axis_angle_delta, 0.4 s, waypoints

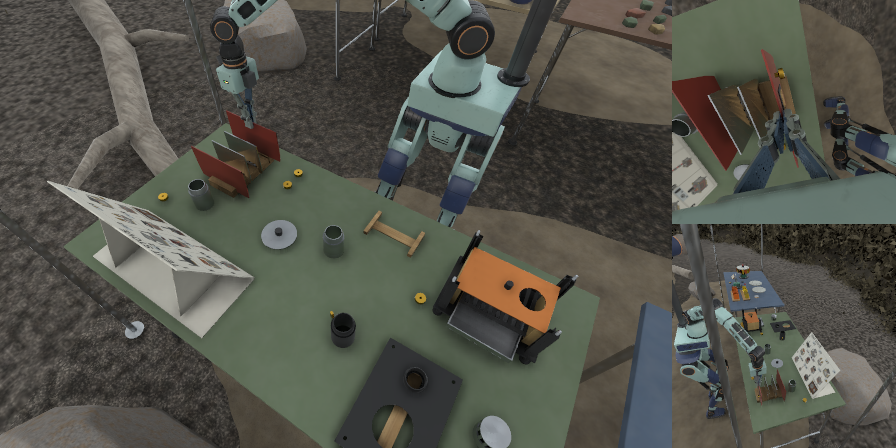R 386 -491 155, 1 5 -100, -100 0 -1, 2. Base. Camera 1024 240 866, -50 -33 -80, -55 84 0

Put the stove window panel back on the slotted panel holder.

position: 0.1 0.0 0.0; rotation: -0.43 -0.78 -0.46 0.6; gripper: 0.0
base: 0.0 0.0 0.0
